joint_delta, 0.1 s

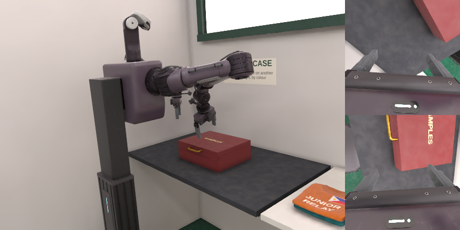R joints 112 61 -121 143 -56 -20 73, 369 -138 251, 34 24 -91, 94 -2 35, 110. L joints 115 43 -130 91 -68 18 89, 526 287 244, 0 0 -100, -71 -70 0, 110. Torso joints 838. Base. Camera -653 -1185 653, 60 78 -21, 78 -62 -8

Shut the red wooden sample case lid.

R506519500498495512484500 L500500500499500500500500 B500500500
